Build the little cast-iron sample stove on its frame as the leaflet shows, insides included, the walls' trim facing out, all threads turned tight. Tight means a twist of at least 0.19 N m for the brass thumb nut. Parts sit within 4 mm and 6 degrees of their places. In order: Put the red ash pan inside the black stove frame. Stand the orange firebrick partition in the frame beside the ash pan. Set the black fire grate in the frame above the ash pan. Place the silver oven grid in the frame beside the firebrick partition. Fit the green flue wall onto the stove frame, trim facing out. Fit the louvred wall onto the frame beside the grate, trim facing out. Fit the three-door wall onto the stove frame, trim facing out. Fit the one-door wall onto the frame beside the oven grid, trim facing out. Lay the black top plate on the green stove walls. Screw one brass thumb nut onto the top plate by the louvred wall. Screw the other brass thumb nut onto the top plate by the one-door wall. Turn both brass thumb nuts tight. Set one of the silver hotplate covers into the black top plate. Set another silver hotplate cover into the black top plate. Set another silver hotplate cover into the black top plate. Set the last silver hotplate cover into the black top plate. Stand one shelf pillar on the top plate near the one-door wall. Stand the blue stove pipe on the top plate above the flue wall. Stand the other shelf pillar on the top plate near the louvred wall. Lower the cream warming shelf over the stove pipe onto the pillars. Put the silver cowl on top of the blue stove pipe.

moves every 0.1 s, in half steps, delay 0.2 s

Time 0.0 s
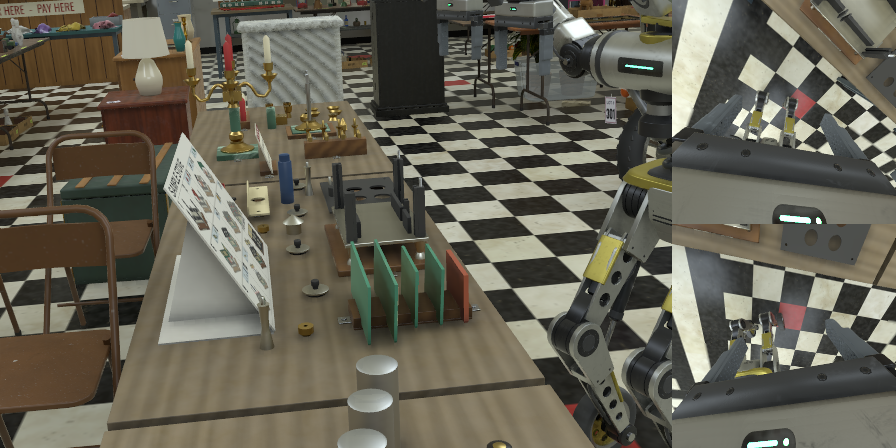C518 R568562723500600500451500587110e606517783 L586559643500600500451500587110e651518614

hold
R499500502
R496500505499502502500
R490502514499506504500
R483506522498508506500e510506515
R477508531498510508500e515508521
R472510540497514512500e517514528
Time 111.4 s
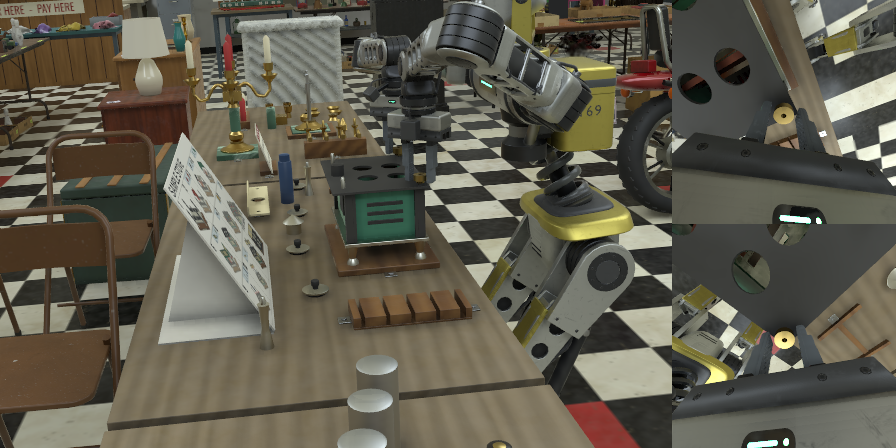C518 R529606684501600500409500541035e517562755 L535606627500600500588500453035e549532559

R500500500500500500465 L498500499500500500465
hold
L500500500
hold
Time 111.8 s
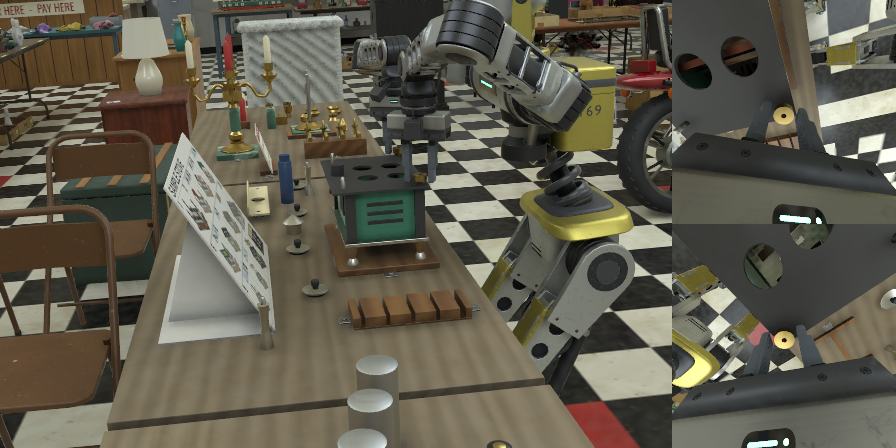C518 R529606684500600500405500532033e517562754 L535606627500600500593500463025e549531559

R500500500500508500500 L500500500500508500500e502496501
R500500500500544500500 L500500500500544500500e499504498
R500500500500582500500 L500500500500582500500
R500500500500600500500e503484503 L500500500500600500500
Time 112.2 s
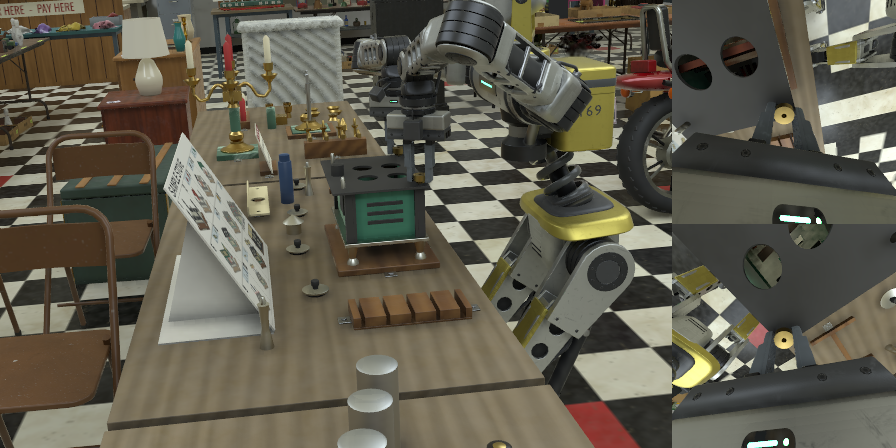C518 R529606684500600500406500534024e517562754 L535606627500600500592500460025e549531559

R500500500500602500500 L500500500500604500500
R500500500500602500500 L500500500501604498500
R500500500500604500500 L500500500501604498500e493520494
R500500500500604500500 L500500500500604500500
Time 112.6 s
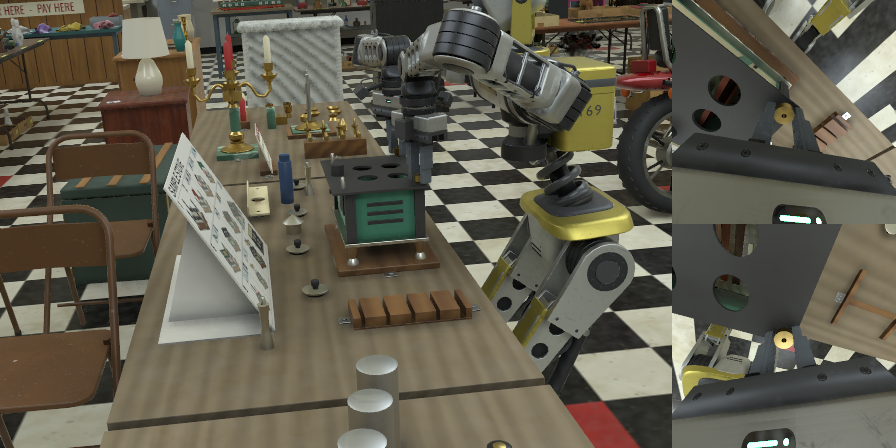C518 R529606684500600500447500585024e518560755 L535606627500600500547500412025e547535558

R502500501500604500500e505480505 L500500500500604500500
R502500501500604500500 L500500500501604498500
R500500500500604500500 L500500500500604500500e495516495
R500500500500604500500 L501500498500604500500
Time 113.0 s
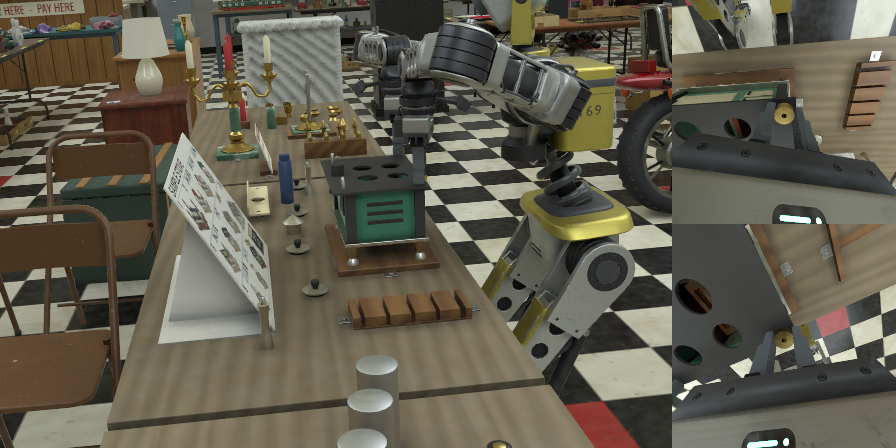C518 R529606684500600500521500598024e519557755 L535606627500600500472500404025e546539557

R500500500500604500500 L501500498501604498500
R500500500500604500500 L501500498501604498500e497514495
R500500500500604500500 L501500498501606498500
R500500500500602500500e505480504 L501498498500606500500
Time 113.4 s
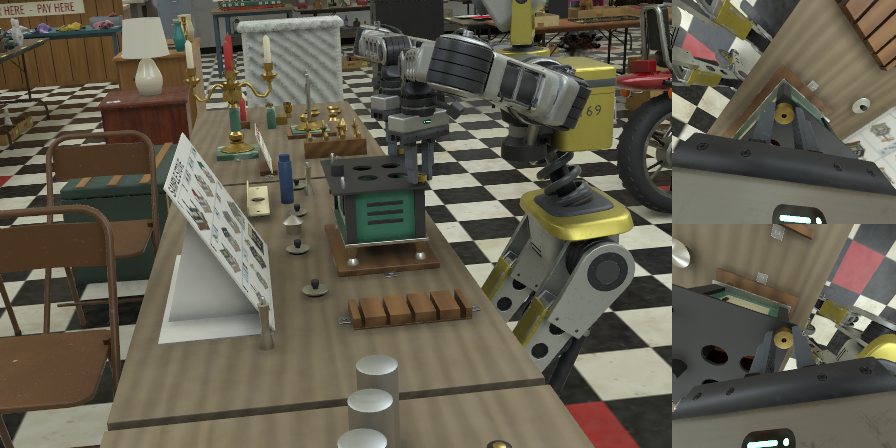C518 R529606684500600500578500563024e519554756 L535606627500600500418500443025e544544556

R500500500500602500500 L501498498501604498500
R500500500500604500500 L501498498501604498500
R500500500500604500500 L501498498500604500500e499512498
R500500500500604500500 L501498498500604500500
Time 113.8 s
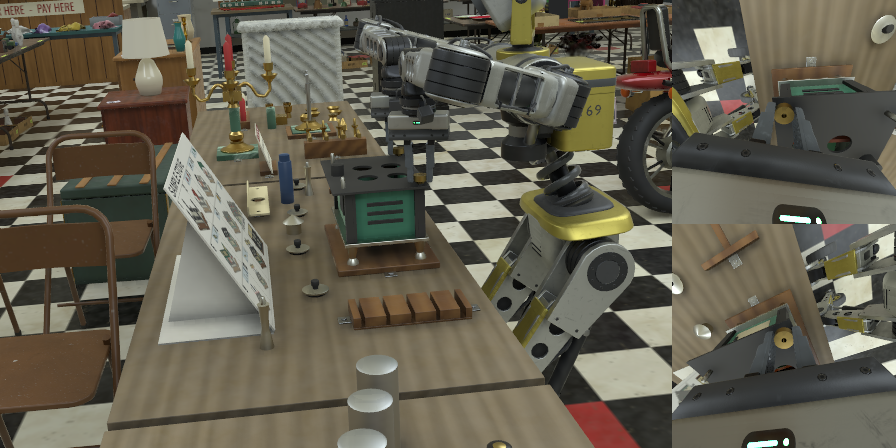C518 R529606684500600500598500482024e520551756 L535606627500600500404500527025e543547556

R500500500500604500500e506482502 L501498498500604500500
R500498500500604500500 L498498499500604500500
R500498500500604500500 L498498499500604500500e496514499
R500498500500604500500 L498498499500604500500
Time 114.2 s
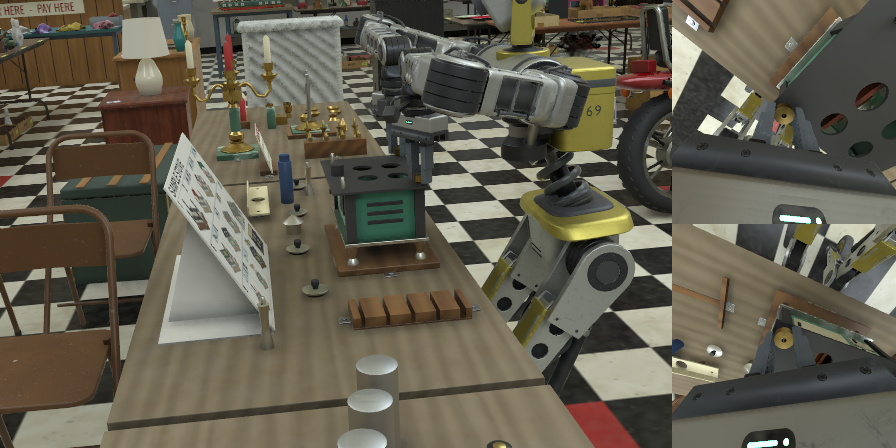C518 R529607684500600500558500418024e521548756 L535606627500600500450500586025e543550555

R500498500500604500500 L498498499500604500500
R500498500500604500500e508482500 L500498500500604500500e496508499
R500498500500604500500 L500498500500604500500
R500498500500602500500 L500498500500606500500
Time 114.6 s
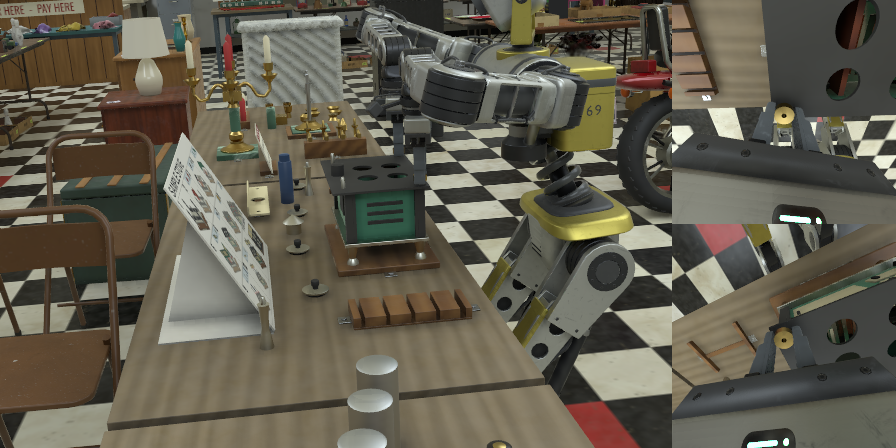C518 R529607684500600500494500400024e522545756 L535606627500600500515500599025e542554555

R500498500500596500500 L500498500500598500500
R500498500500562500500 L500498500500562500500
Le500498500
hold
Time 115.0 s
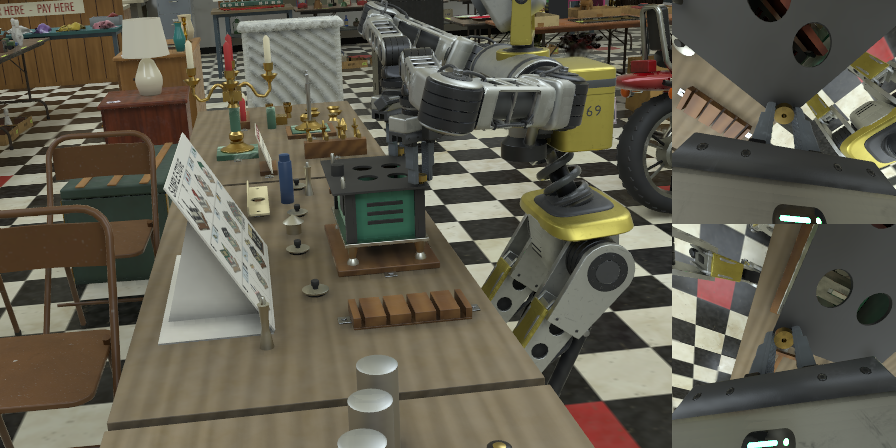C518 R529607684500600500422500438024e523542755 L535606627500600500584500554025e541557555

L500498500500500500500
hold
hold
hold
hold
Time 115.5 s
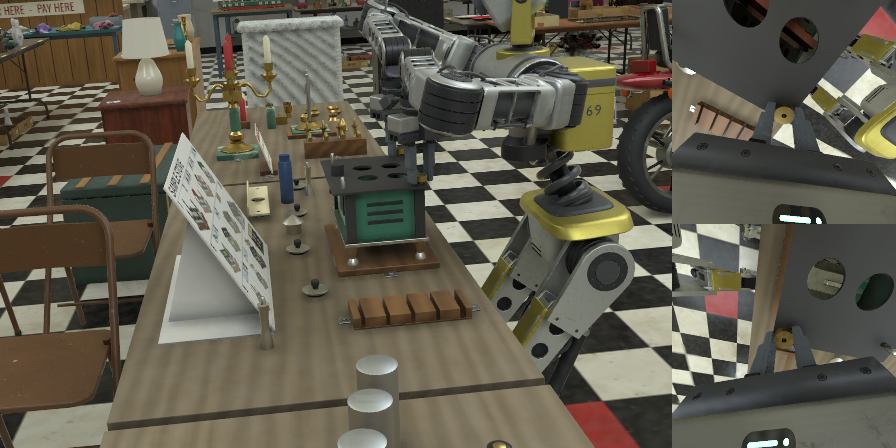C518 R529607684501600500416500446024e523541755 L535606627500600500589500545025e541557555

R500496500
hold
hold
R500496500500500500511 L500498500500500500510
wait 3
R499502502500478500500 L500500500500476500500
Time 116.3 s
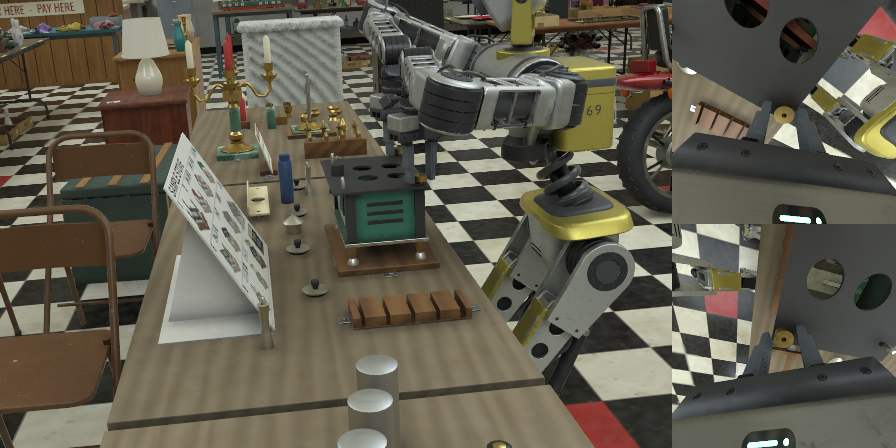C518 R529606684500600500416500446035e523541755 L535606627500600500589500545035e541557555

R499500502500436500500e499506502 L500500500500436500500
R500500500500406500500 L500500500500408500500
R501500498500398500500 L500500500500398500500e504482499
R500500500500398500500 L500500500500396500500
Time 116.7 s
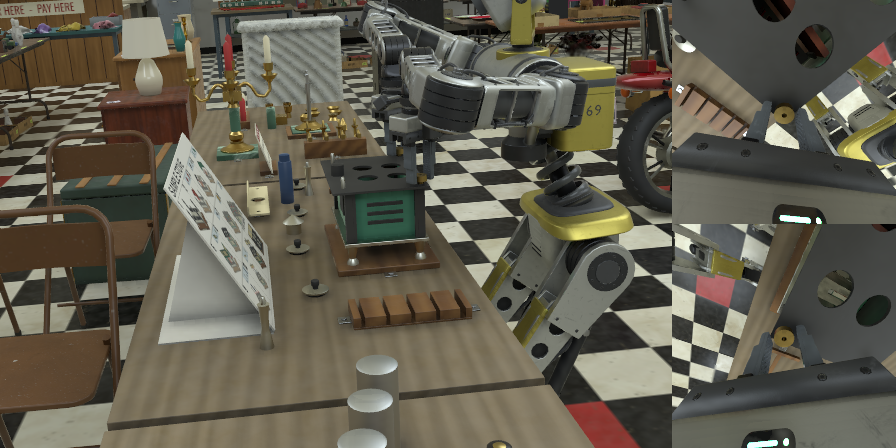C518 R529606684500600500436500423035e523542756 L535606627500600500571500570035e541556555

R500500500500396500500 L500500500500394500500
R500500500500396500500 L500500500501394498500e506482500
R500500500500396500500e497510503 L500500500500396500500
R500500500498396499500 L500500500500396500500
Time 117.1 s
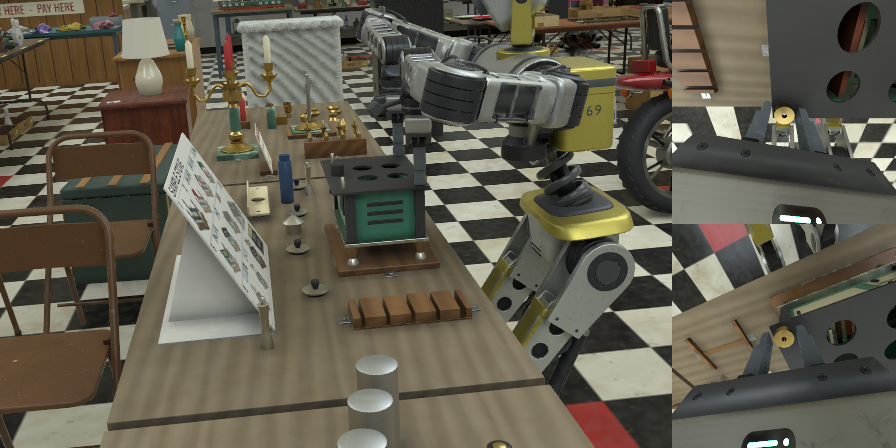C518 R529606684500600500507500400035e522545756 L535606627500600500502500600035e542553555

R500500500500396500500 L502500501500396500500
R500500500500398500500 L500500500500396500500
R500500500500398500500 L500500500500396500500
R500500500500396500500e498510501 L500500500500396500500e506480502
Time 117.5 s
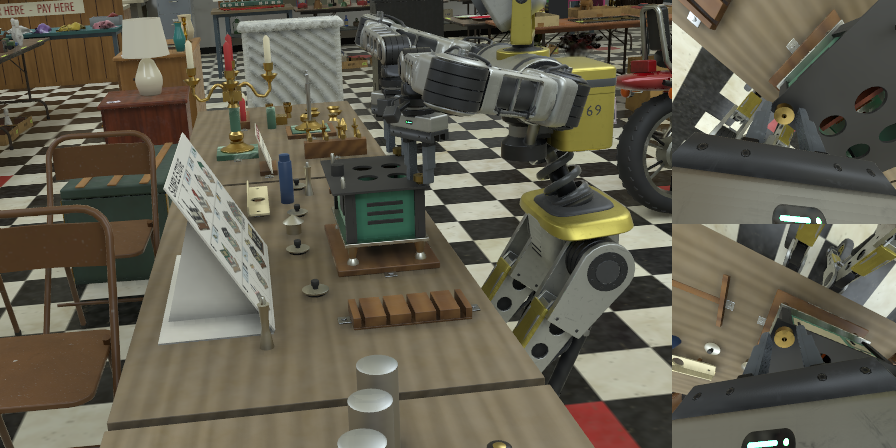C518 R529606684500600500575500434035e521549756 L535606627500600500431500573035e543549555

R500500500500396500500 L500500500500396500500
R500500500500396500500 L500500500500396500500
R500500500500396500500 L500500500500396500500
R500500500500396500500e498512499 L500498500500396500500e505480504
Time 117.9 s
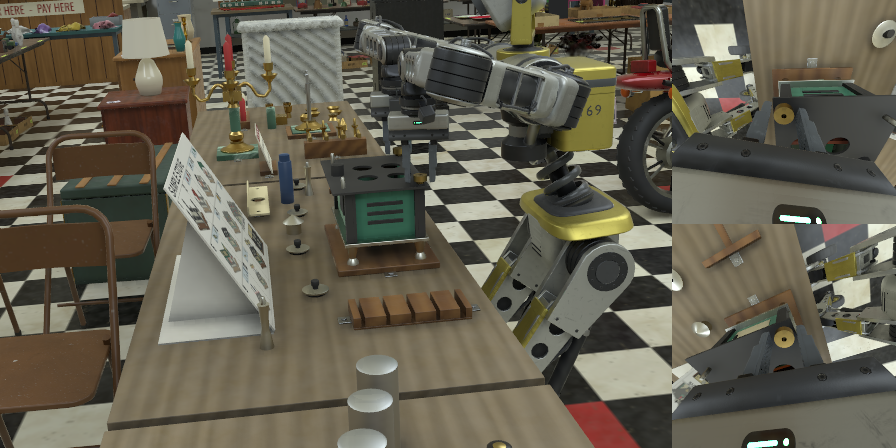C518 R529606684500600500600500504035e520551756 L535606627500600500400500504035e544546555

R500500500500396500500 L500498500500396500500
R500500500500398500500 L500500500498396499500
R500500500500398500500 L500502500498396499500e505480505
R500500500500396500500e498510499 L500500500500396500500
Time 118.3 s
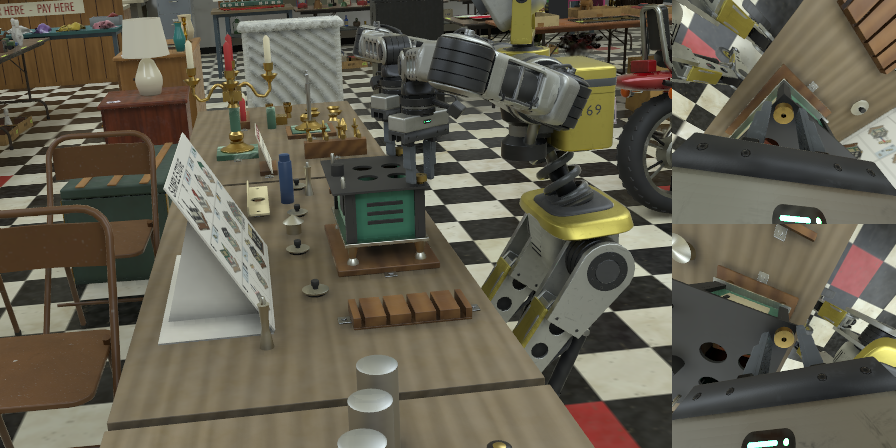C518 R529606684500600500569500573035e519555755 L535606627500600500426500433035e545543556

R502500501500396500500 L500498500499396502500
R501500498500396500500 L500500500500396500500
R500500500500396500500 L500500500500396500500e509476507
R500500500500396500500 L500500500500394500500
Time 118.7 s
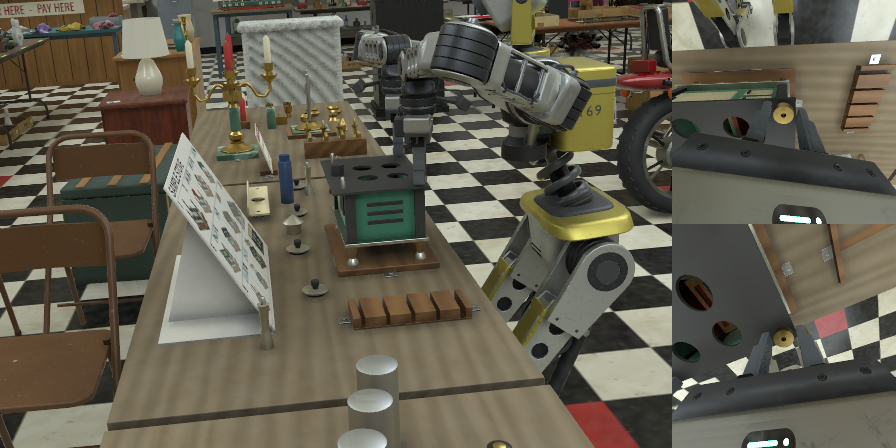C518 R529606684500600500509500600035e518558755 L535606627500600500484500401035e546539557

R500500500500396500500e498508499 L500500500500396500500
R500500500500398500500 L500500500500396500500
R500500500500398500500 L500500500500396500500
R500500500500420500500 L500500500498418499500
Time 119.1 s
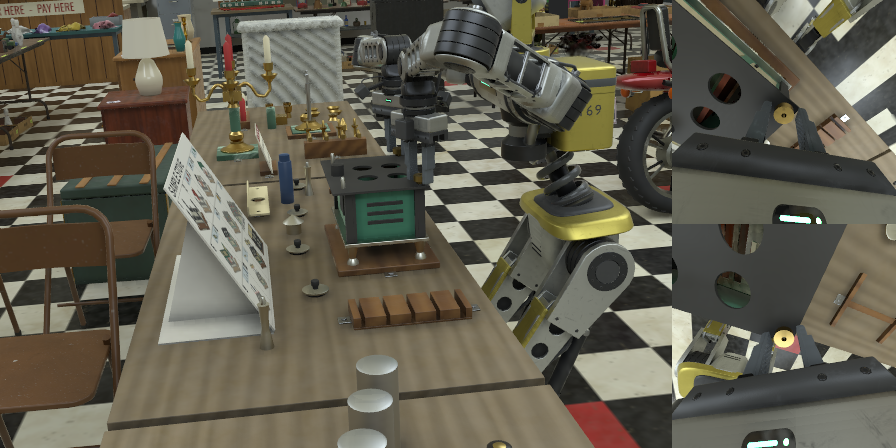C518 R529606684500600500436500577035e518561755 L535606627500600500558500418035e548534558

R500500500500460500500 L500500500500460500500
L500500500500490500500
hold
R500500500500500500465 L500500500500500500465
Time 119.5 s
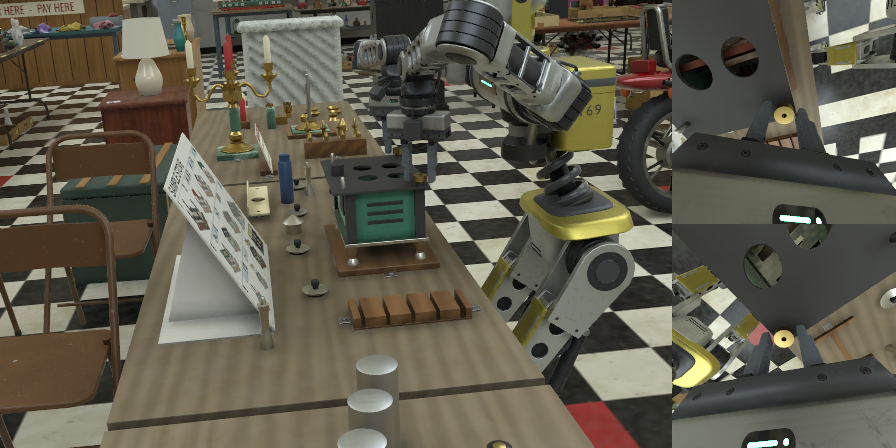C518 R529606684501600500405501532035e517563755 L535606627500600500593500462035e549531559

hold
hold
hold
R500500500500524500500 L500500500500524500500
R500500500500564500500e503484503 L500500500500566500500
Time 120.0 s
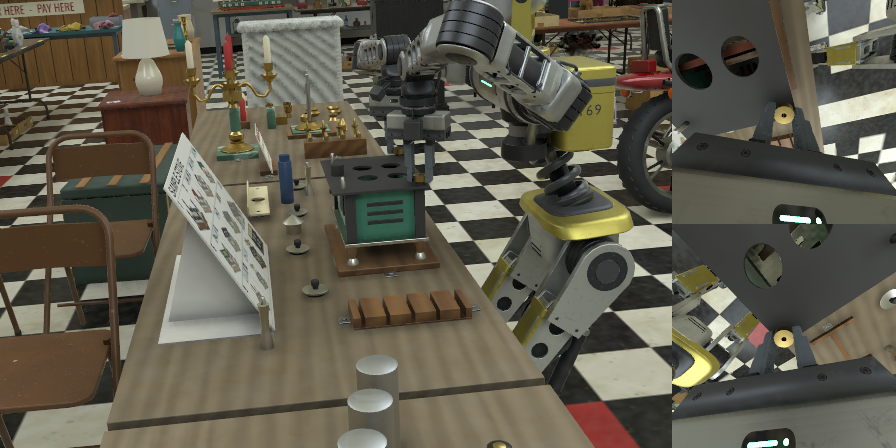C518 R529606684500600500405501532025e517563755 L535606627500600500593500463025e549531559

R500500500500592500500 L500500500500594500500e495516495
R500500500500602500500 L500500500500602500500
R500500500500604500500 L500500500500604500500
R500500500500604500500 L500500500500604500500
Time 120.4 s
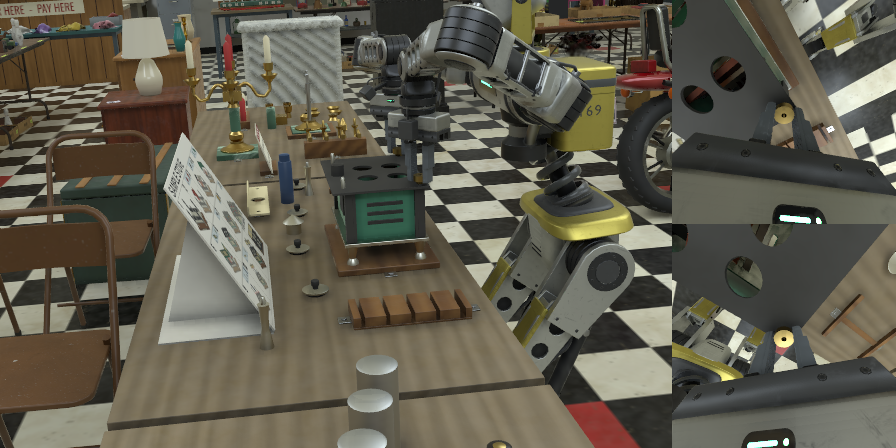C518 R529606684500600500419500559025e518560755 L535606627500600500576500436025e548533558

R500500500500604500500 L500500500500604500500e493518494
R500500500501604498500 L500500500501604498500
R500500500501604498500e503484503 L500500500500604500500
R500500500500604500500 L500500500500604500500
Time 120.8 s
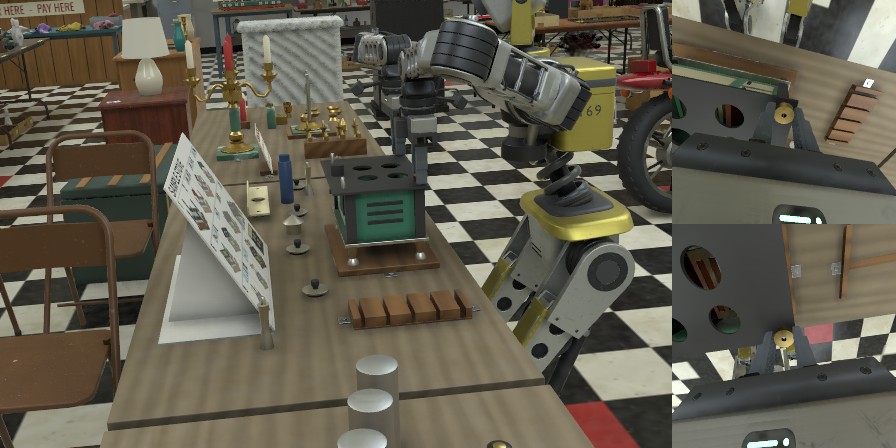C518 R529606684500600500483500599025e518558755 L535606627500600500510500401025e546538557

R500500500500604500500 L501500498500606500500e497516495
R500500500500604500500 L501500498500606500500
R500500500500604500500e504482499 L501500498500604500500
R500500500500604500500 L501500498500604500500
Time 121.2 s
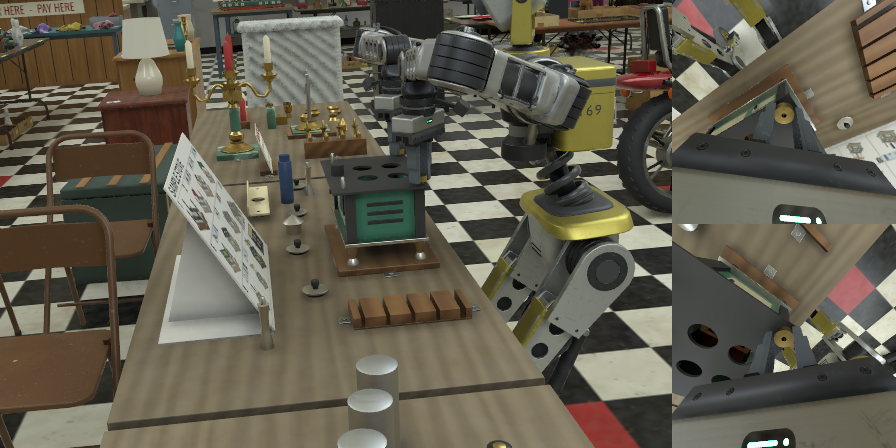C518 R529606684500600500564500577025e519555756 L535606627500600500430500428024e545542556

R500500500500604500500 L501498498501604498500
R500500500501602498500 L501498498501604498500e499510498
R500500500501602498500 L501498498500604500500
R500500500500604500500e506482502 L501498498500604500500
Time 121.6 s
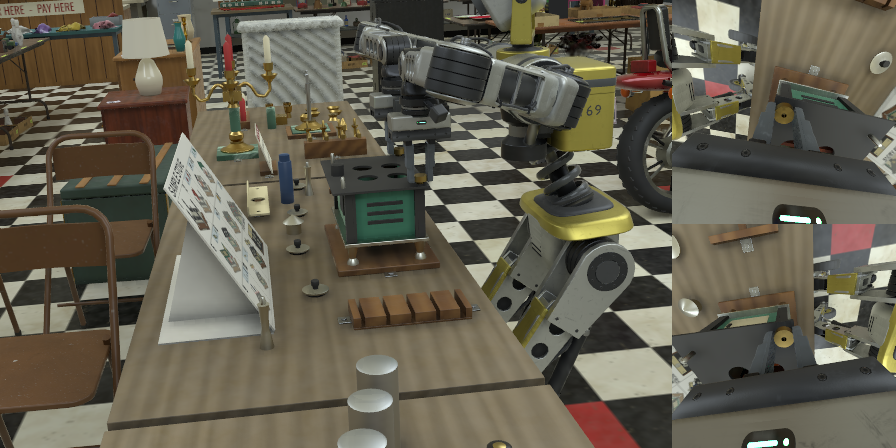C518 R529606684500600500598500520025e520552756 L535606627500600500401500488024e544546556

R500500500500604500500 L501498498500604500500
R500500500501604498500 L500498500500604500500
R500500500501604498500 L500498500500604500500e496510499
R500500500500604500500 L500498500500604500500
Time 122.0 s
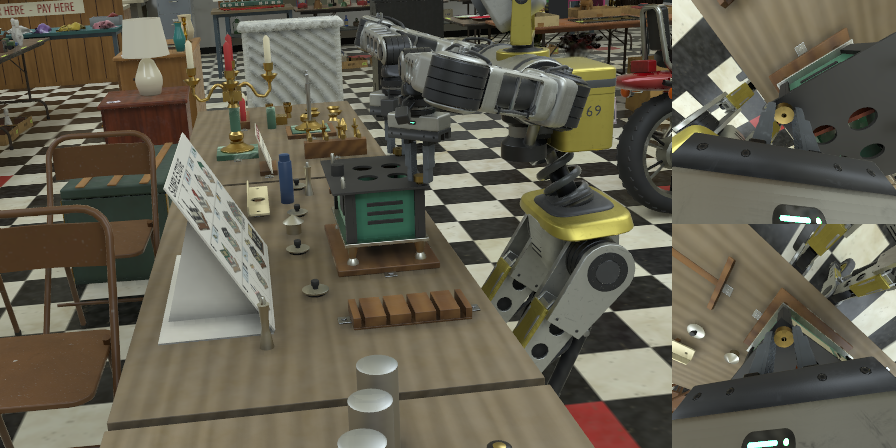C518 R529606684500600500584500446025e521549756 L535606627500600500421500561024e543549555

R500500500500604500500e506480500 L500498500500606500500
R500500500500604500500 L500498500500606500500
R500500500500604500500 L500498500500604500500
R500500500500604500500 L500498500500604500500e498508499
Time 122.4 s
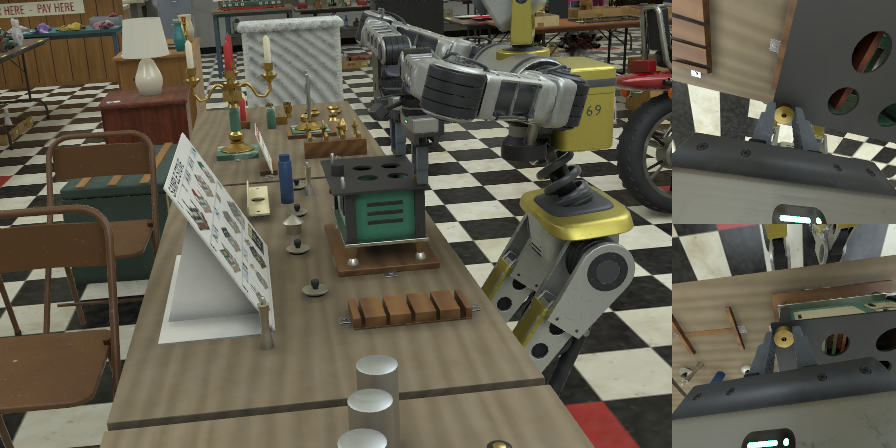C518 R529606684500600500513500401025e522546756 L535606627500600500496500600024e542552555

R500500500500602500500 L500498500500604500500
R500500500500602500500e507478498 L500498500501604498500
R500500500500582500500 L500498500501582498500
R500500500500540500500 L500498500500540500500
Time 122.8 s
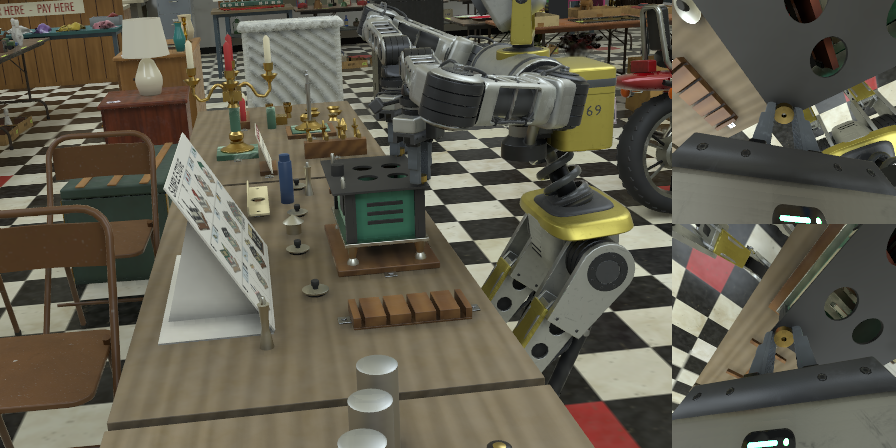C518 R529606684500600500441500419025e523543756 L535606627500600500567500574024e541555555

R500500500500510500500
hold
hold
hold
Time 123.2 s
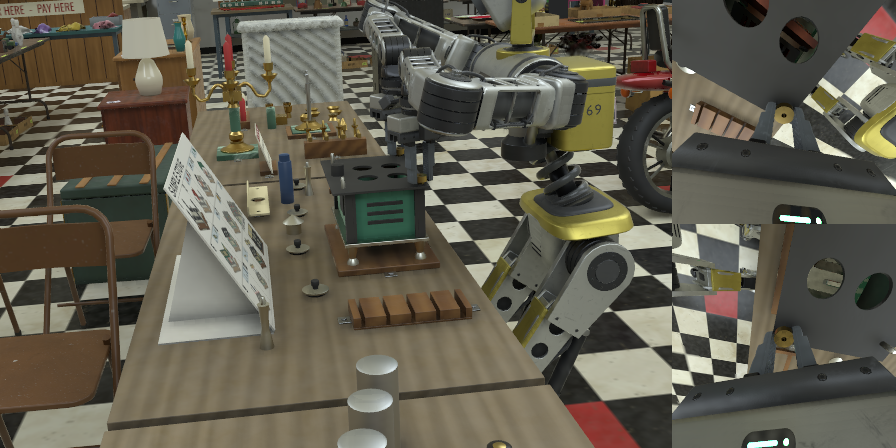C518 R529606684500600500416500446025e524540755 L535606627500600500589500545024e541557555

hold
hold
hold
R500502500500500500510 L500498500500500500511
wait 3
R500498500500476500500 L500500500500478500500
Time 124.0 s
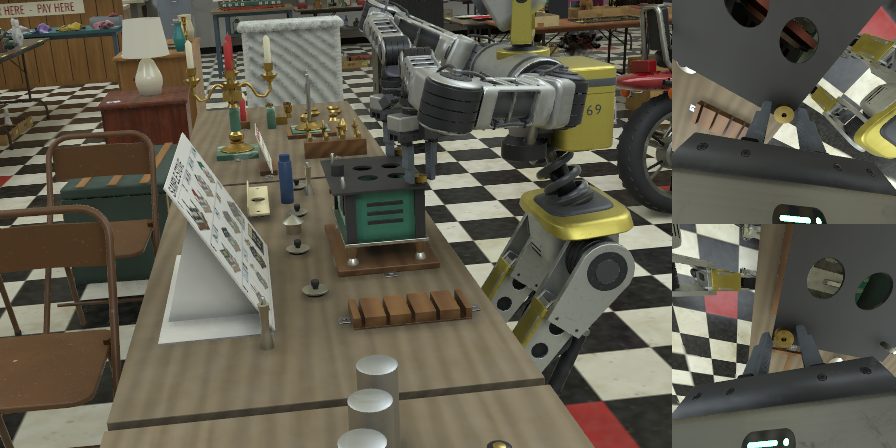C518 R529606684500600500416500446035e523540755 L535606627500600500589500545035e541557555

R500498500500436500500 L500500500500436500500
R500500500500408500500 L500500500500406500500e505486497
R500500500500398500500 L500500500500398500500
R500500500500396500500 L500500500500396500500
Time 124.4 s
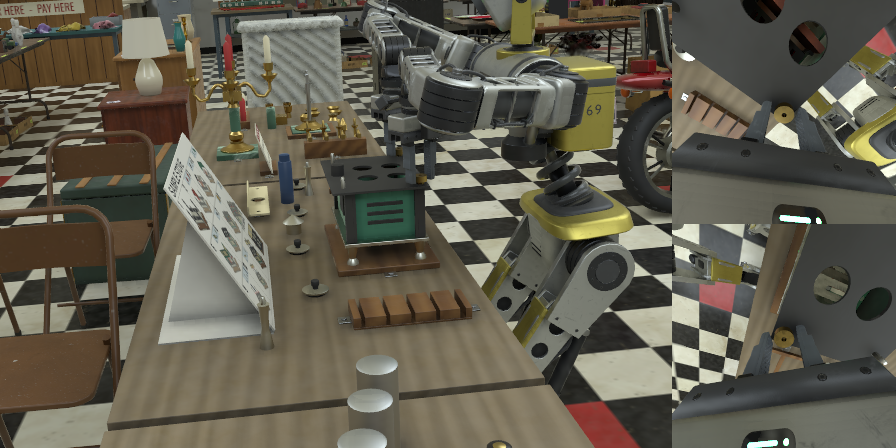C518 R529606684500600500429500429035e523542755 L535606627500600500578500563035e541556555

R500500500500396500500e496512501 L500500500500396500500e504484499
R500500500500398500500 L500500500500396500500
R500500500500398500500 L500500500500396500500
R500500500500396500500 L500500500500396500500e506482500
